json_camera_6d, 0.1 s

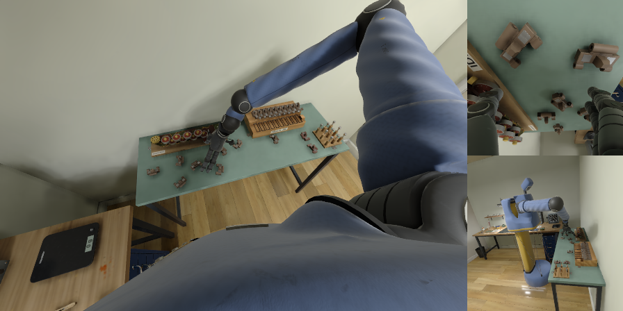R -142 -6 825, -50 50 71, 4 83 -56, 152, tips 0 -91 177, 15 90 178, -15 89 178. Base. Head -16 57. Camera 1532, 0 -54 -84
{"arm": {"position": [-0.142, -0.006, 0.825], "rotation": [0.868, 0.254, 0.428, 0.036, 0.826, -0.563], "gripper": 0.152, "thumb": [0.000, -0.091, 0.177], "index": [0.015, 0.090, 0.178], "middle": [-0.015, 0.089, 0.178]}, "base": [0.000, 0.000, 0.000], "head": [-0.278, 0.995]}

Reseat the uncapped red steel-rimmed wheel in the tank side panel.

{"arm": {"position": [-0.137, -0.003, 0.826], "rotation": [0.869, 0.262, 0.420, 0.033, 0.816, -0.578], "gripper": 0.152, "thumb": [0.000, -0.089, 0.177], "index": [0.015, 0.090, 0.178], "middle": [-0.015, 0.089, 0.178]}, "base": [0.000, 0.000, 0.000], "head": [-0.277, 0.994]}
